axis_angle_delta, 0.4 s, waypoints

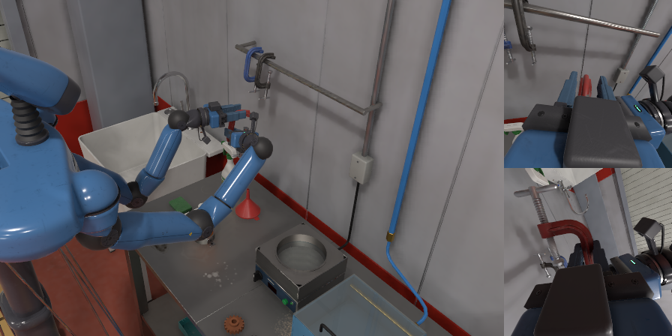R 696 76 519, 13 96 -25, -96 19 20, 21. L 732 70 596, 96 -26 -3, -26 -96 -1, 40. Camera -171 -1164 1437, 50 64 -58, 79 -61 1

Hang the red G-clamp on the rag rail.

right position: -0.1 0.0 0.1; rotation: 0.36 -0.93 0.00 0.3; gripper: 0.0
left position: 0.1 -0.1 0.1; rotation: -0.12 -0.98 0.17 0.1; gripper: 0.0
